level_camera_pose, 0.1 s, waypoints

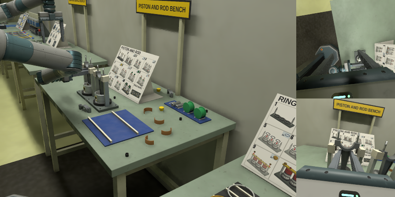R -358 443 1506, 83 1 56, 56 0 -83, 35. L -574 275 1587, 0 100 0, 83 0 56, 100. Base. Camera 604, 0 38 92, 100 -1 0
R410611626583501556556500417035 L357569647500600500583500556100 B500500500

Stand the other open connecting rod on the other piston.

R410614626583501556556500417025 L357569647500600500583500555100
